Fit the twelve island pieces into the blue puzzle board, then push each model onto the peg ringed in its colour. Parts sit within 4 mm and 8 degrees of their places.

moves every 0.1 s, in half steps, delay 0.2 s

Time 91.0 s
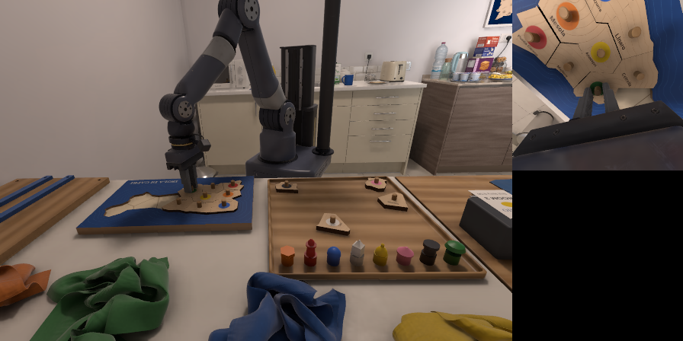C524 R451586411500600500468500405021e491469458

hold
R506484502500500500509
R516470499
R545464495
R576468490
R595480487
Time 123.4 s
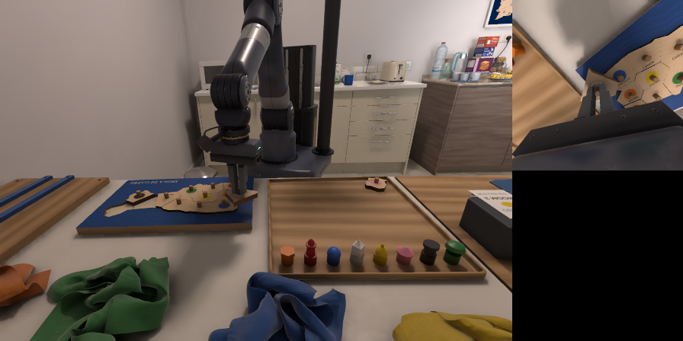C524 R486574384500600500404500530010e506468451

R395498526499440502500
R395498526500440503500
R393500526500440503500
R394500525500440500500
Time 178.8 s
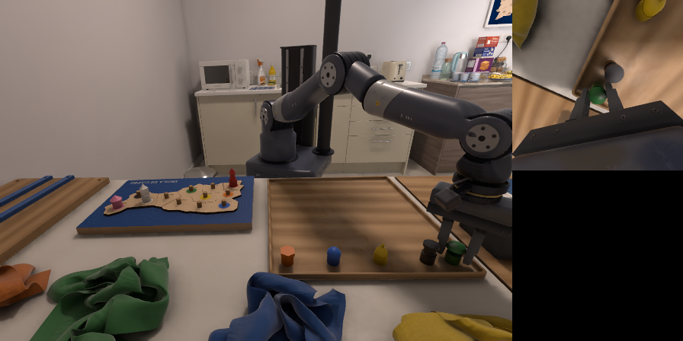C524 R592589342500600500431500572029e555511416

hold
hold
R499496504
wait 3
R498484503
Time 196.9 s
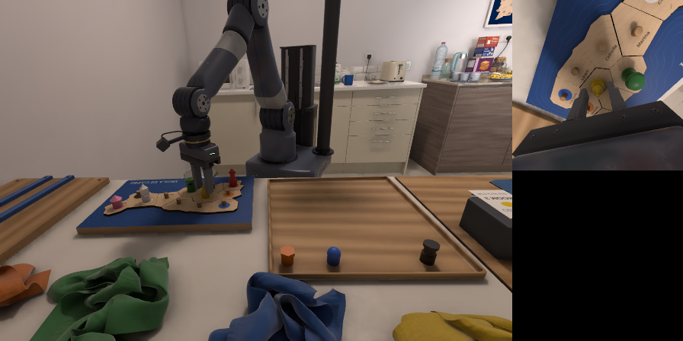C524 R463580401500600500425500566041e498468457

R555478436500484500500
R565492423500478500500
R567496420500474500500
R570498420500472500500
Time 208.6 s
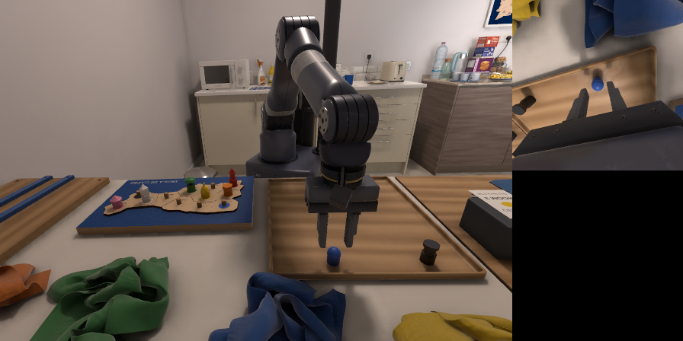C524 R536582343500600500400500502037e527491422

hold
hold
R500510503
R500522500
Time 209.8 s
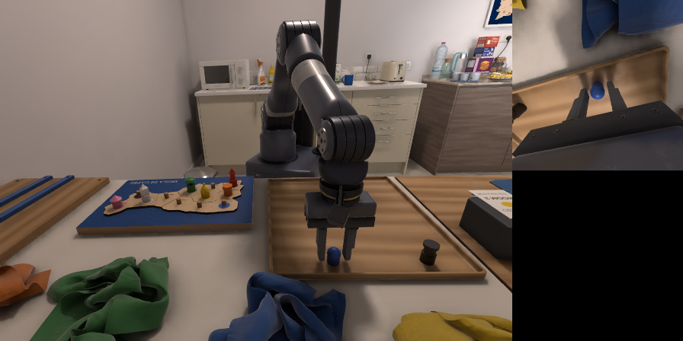C524 R536589344500600500400500502037e527493419

R499498502
hold
hold
hold
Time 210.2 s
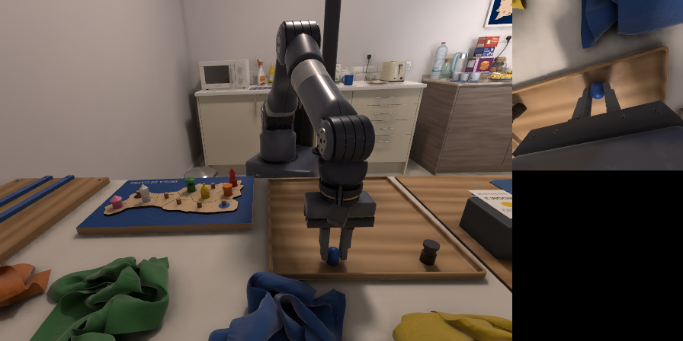C524 R536589344500600500400500502024e527493419

R498484503
R495466507
R478448521
R457438536
R438446552500498500500
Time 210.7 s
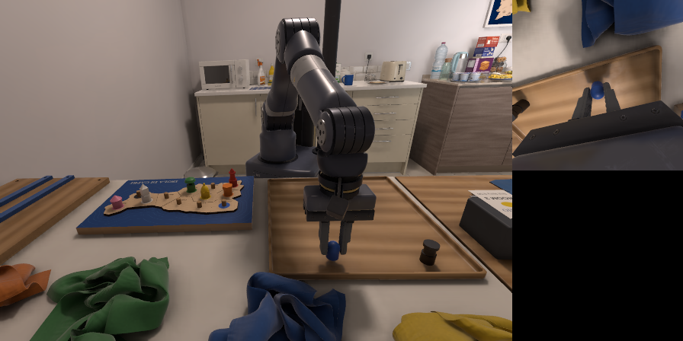C524 R535585344500600500400500502024e526492421

R427464561
R419476568
R418486569
R417492568
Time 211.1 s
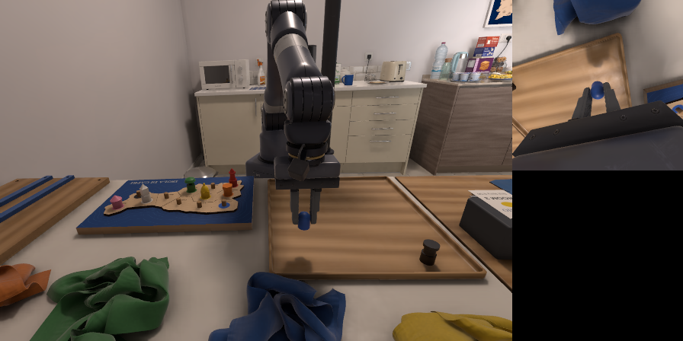C524 R521575355500600499400500501024e520481431

R417496568502498501500
R418498569
R419500568
R419502568500500500500
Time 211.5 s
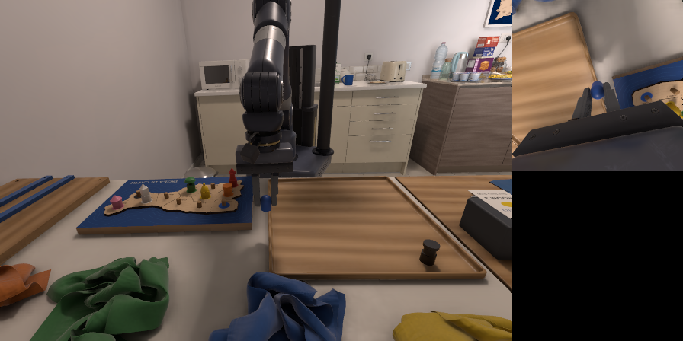C524 R503574370500600500400500500024e513473441

R421506566500498500500
R429508558
R442510547
R462512532
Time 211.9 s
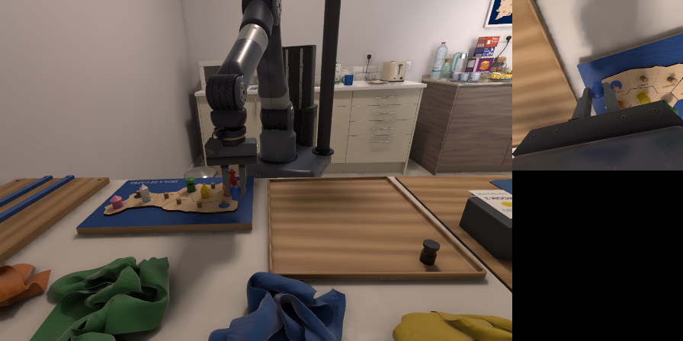C524 R485575384500600500400500499024e507469450

R480512518
R493508507
hold
hold
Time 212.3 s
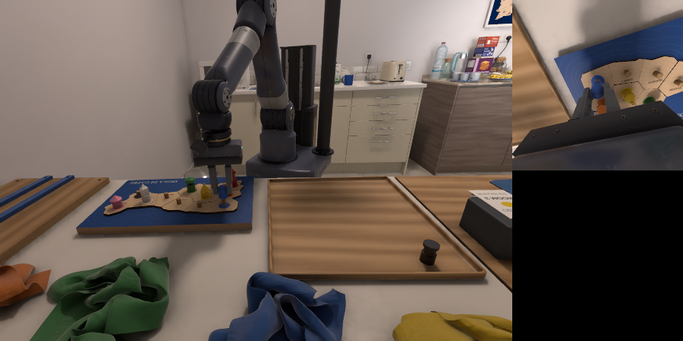C524 R478577390500600500400500499024e503468453

hold
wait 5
R500502500
R502506501
R500510503
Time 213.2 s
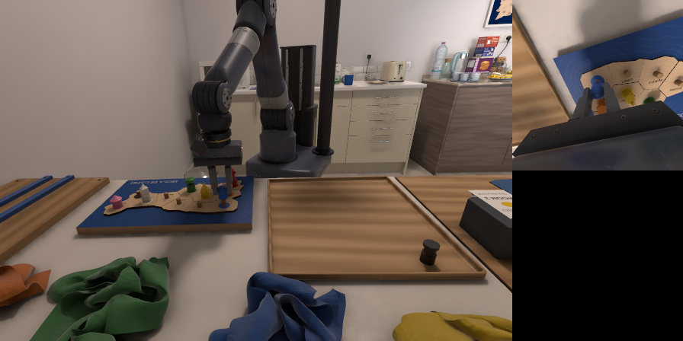C524 R478578390500600500400500499024e503468452

R499510502
R499510502
R500510503
R500510503
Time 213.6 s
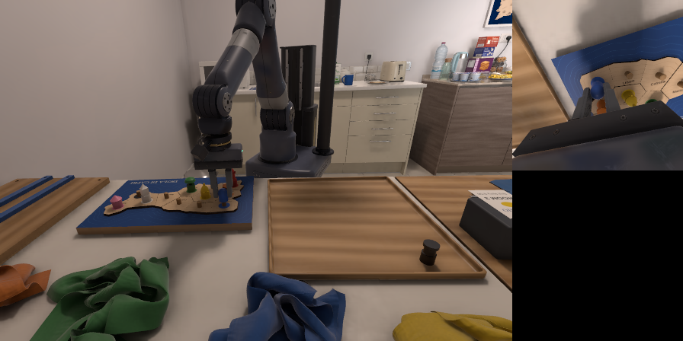C524 R478580389500600500400500499024e503469451

R500510500
R500510500
R499510502
R499506502500500500510
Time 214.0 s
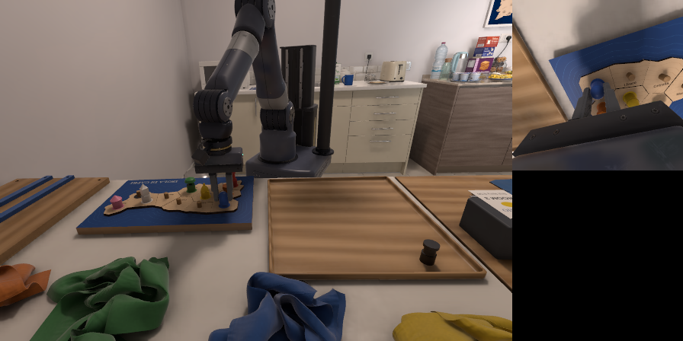C524 R478582389500600500400500499024e502470450

R499502502500500500509
hold
hold
hold
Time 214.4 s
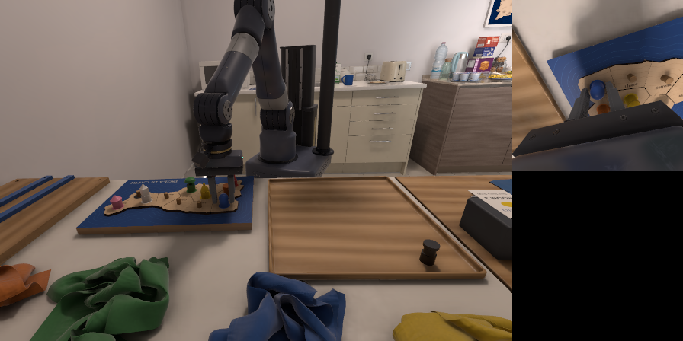C524 R478584390500600500400500499033e502470449

hold
R502482501498500499504
R504466501
R520460492
R541464480
R569474469
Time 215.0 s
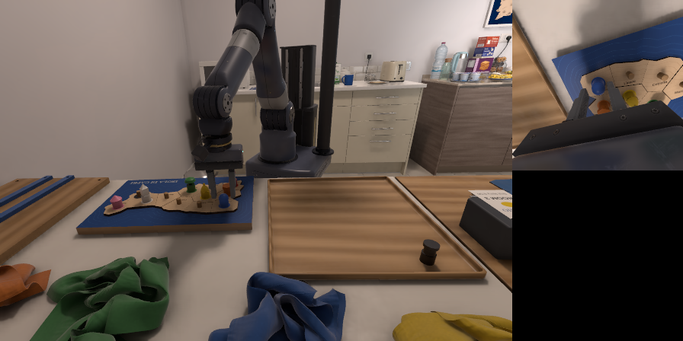C524 R479579389500600500400500499037e503469451

R591488459
R600496453
R598500452500500500500
R597500454500498500500
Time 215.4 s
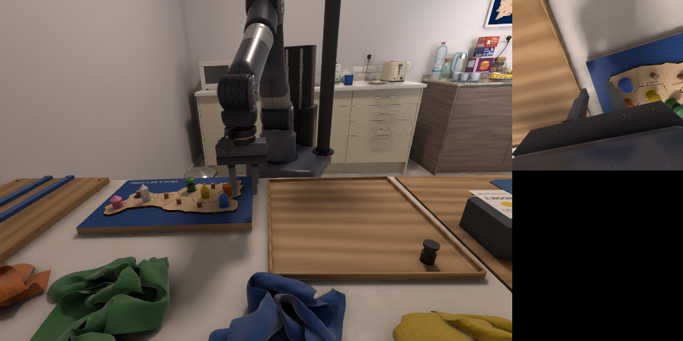C524 R495575382500600500400500499037e509468451

R599498455
R599498455
R599500455
R597500454
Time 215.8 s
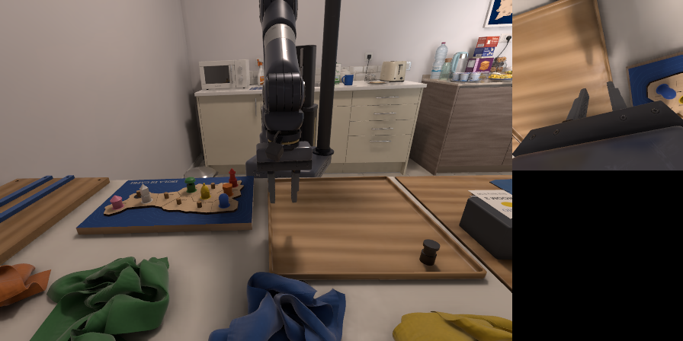C524 R517575371499600500400499498037e517471444

R597498454
R600498453500498500500
R599498455
R597500454
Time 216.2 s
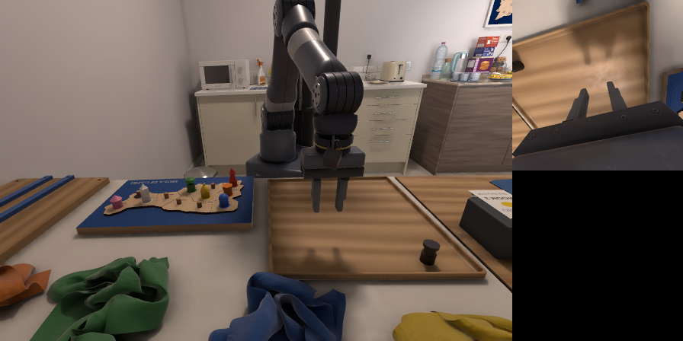C524 R540575361499600500400499498037e526477437

R597498454
R597500454498498499500
R596502456
R584508462
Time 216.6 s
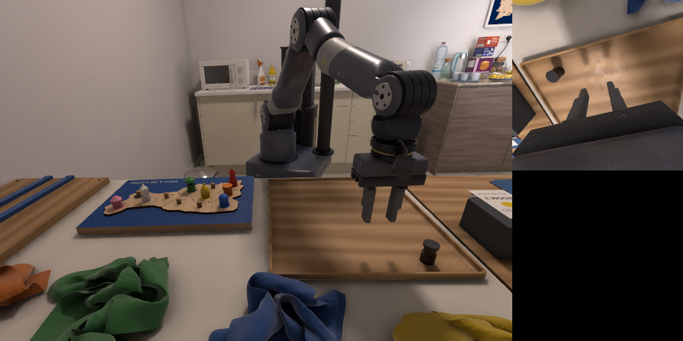C524 R562575351499600500400499497037e537486428

R569514469
R543518481
R520518492
R504510498
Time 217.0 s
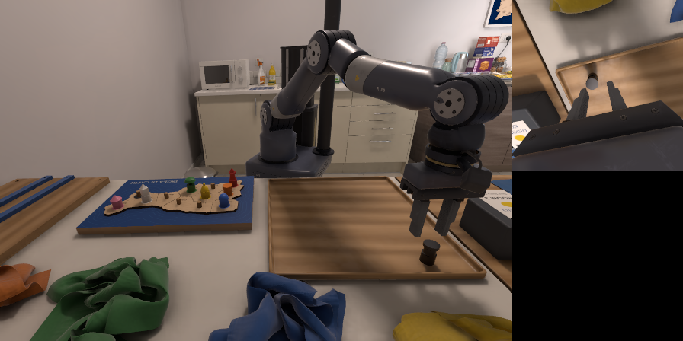C524 R579577343499600500400499497037e547499420

hold
R499498502
hold
hold
hold
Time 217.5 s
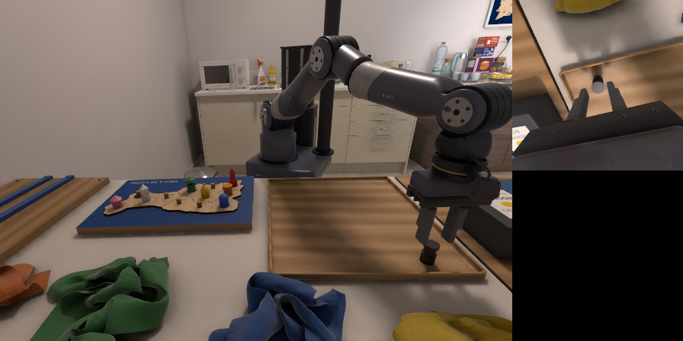C524 R581580342500600500400500497037e548502419

hold
R498498503
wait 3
R499510504
R499526504
R500536503
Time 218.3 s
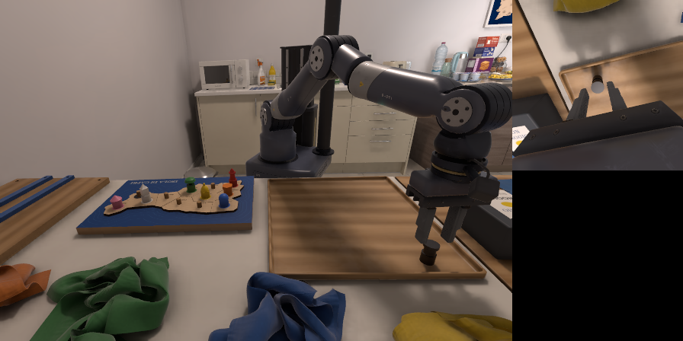C524 R580580343500600500400500497037e548502419

R499536502
R498528503
R499516502
R499506502
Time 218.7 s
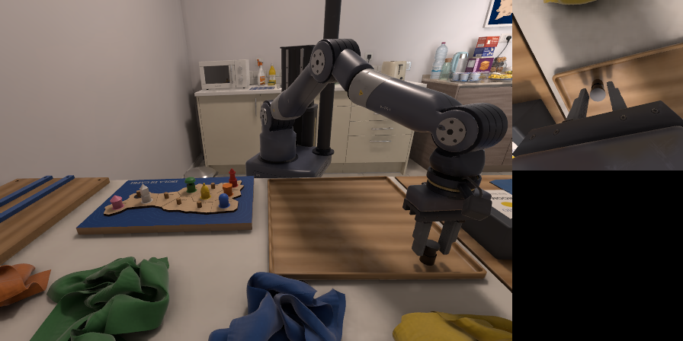C524 R580588343499600500400499497037e549504418

hold
hold
R499498502500500500463
hold
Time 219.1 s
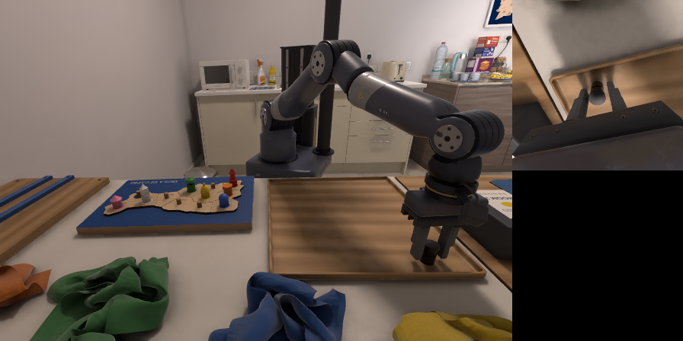C524 R580589343500600500400500497037e549505417

hold
hold
hold
hold
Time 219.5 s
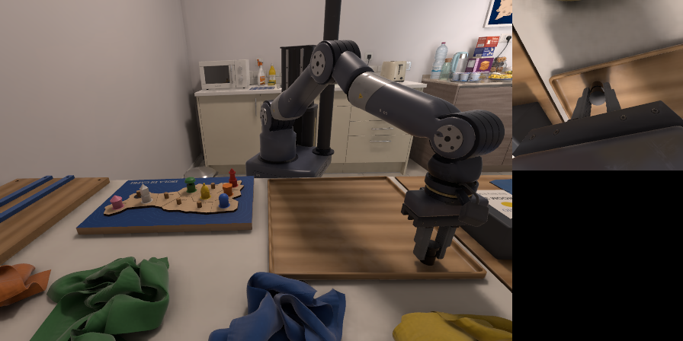C524 R580589343499600500400499497024e549505417

R499482502
R495464504
R480442510
R459428520
R434430527
R418444535
